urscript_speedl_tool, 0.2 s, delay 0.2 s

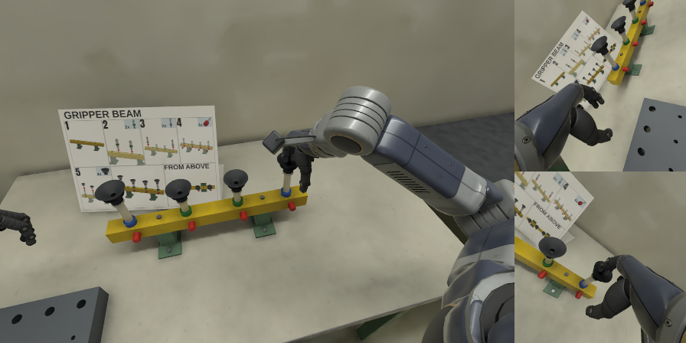R 85 382 383, -1 100 3, -23 -3 97, 74, tips 14 2 124, 24 92 126, 6 92 126, -10 40 66, -21 39 60. L -459 424 214, 0 100 0, -45 0 -89, 52, tips 15 -13 124, 24 -81 125, 6 -80 125, -10 -40 66, -21 -39 60. Base. Head -13 45. Camera 615, 0 71 71, 100 0 0

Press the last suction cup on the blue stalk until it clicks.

speedl(in_tool([-0.093, -0.030, -0.080, 0.01, 0.00, -0.19]), a=5) # right
rq_move(0) # right
set_thumb([0.000, 0.000, 0.000]) # right
set_index([-0.004, -0.005, 0.003]) # right
set_middle([0.003, -0.021, -0.001]) # right
set_ring([0.000, 0.000, 0.000]) # right
set_little([0.000, 0.000, 0.000]) # right
speedl(in_tool([0.001, 0.005, -0.001, 0.00, 0.00, 0.00]), a=5) # left
rq_move(117) # left
set_thumb([0.000, 0.000, 0.000]) # left
set_index([0.000, 0.000, 0.000]) # left
set_middle([0.000, 0.000, 0.000]) # left
set_ring([0.000, 0.000, 0.000]) # left
set_little([0.000, 0.000, 0.000]) # left
set_base([0.000, 0.000, 0.00])
set_head([0.00, 0.00])
